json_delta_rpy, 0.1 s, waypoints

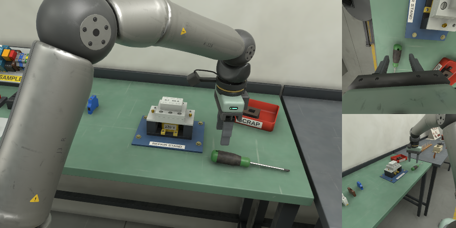R 472 -325 91, 0 0 -100, 99 16 0, 56. Camera -161 -262 535, 84 9 -54, 14 -99 4

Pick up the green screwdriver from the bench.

{"arm": {"position": {"x": -6.4, "y": -8.3, "z": -16.6}, "rotation": {"roll": 0.1, "pitch": -0.1, "yaw": -12.6}}}
